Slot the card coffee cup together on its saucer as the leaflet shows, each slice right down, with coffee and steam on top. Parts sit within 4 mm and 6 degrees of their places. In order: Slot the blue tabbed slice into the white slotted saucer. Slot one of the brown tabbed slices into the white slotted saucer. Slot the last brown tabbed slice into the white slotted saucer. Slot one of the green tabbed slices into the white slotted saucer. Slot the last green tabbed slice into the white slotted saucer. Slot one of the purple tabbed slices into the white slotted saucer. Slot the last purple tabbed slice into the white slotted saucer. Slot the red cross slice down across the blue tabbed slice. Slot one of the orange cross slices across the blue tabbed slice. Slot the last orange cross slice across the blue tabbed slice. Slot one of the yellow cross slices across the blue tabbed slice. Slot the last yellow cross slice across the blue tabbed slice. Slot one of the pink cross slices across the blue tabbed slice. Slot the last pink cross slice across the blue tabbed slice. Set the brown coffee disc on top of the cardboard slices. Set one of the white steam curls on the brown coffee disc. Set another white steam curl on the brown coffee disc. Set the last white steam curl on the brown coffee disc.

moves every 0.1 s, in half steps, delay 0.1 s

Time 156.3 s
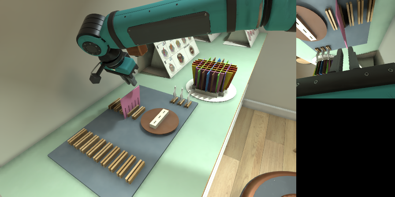C535 R479581394529587541417501556014

hold
hold
R502512499
R502528499
R503538497
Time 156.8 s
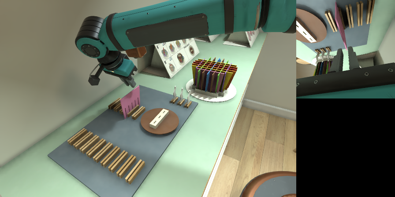C535 R479582394528587541417500556014

R502540499
R504528499
R503514500
hold
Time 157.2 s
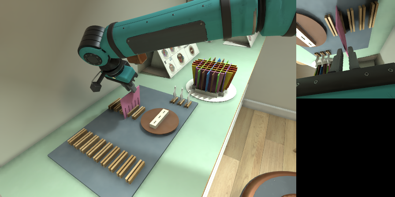C535 R479588394528587541417500556014

R502498499500500500486
R502498499
hold
hold
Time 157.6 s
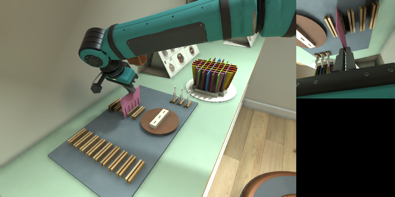C535 R479588394528587541417500556002

R502494499
R502472499
R502444499
R503404500
R503376500
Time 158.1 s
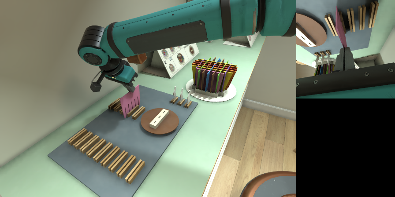C535 R479584394528587541417500556002

R505358503
R512356506
R531376516500492500500
R551406528500482500500
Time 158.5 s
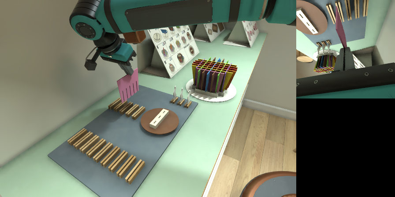C535 R479564394528587541417500556002

R567438538500470500500
R578462546500458500500
R588480553501452502500
R599492556501448502500
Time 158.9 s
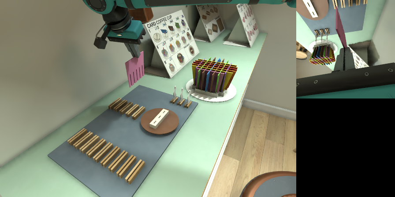C535 R489554400522587545409501542002

R606496559503448501500
R609496561503446501500
R610496560502446499500
R610496562500446500500
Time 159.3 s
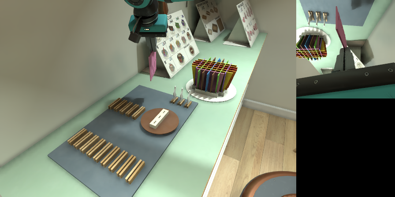C535 R504554409508587549401500516002

R611498560500446500500
R611498559500448502500
R610498559502448502500
R610496559502448502500
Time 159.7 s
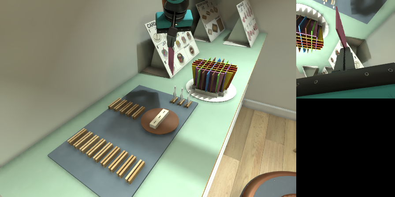C535 R521554418494587549401500487002

R610496558502446500500
R611496558502446500500
R610496557502446500500
R611496556502448501500
